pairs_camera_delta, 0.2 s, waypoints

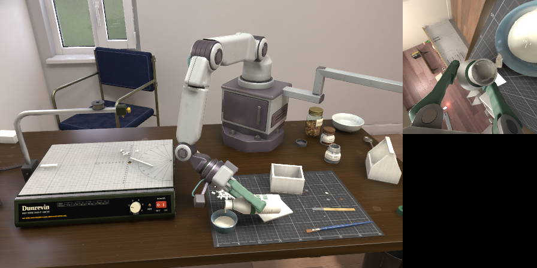R 132 174 757, 79 60 -14, -6 30 95, 43. Camera 1330, 0 -88 -47

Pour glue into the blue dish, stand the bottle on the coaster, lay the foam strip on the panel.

position x=+0 y=+0 z=+1 rotation rx=-0.6 ry=-4.5 rz=+8.5 grip=-8
